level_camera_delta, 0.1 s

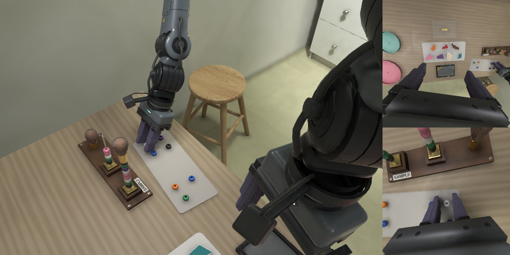R -127 738 661, -33 90 -27, -62 0 78, 30. L 96 384 197, -17 98 5, -44 -12 89, 94. Base. Camera 759, 0 71 70, 100 0 0

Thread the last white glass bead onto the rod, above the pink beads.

R500500500500500500483 L500500500 B500500500
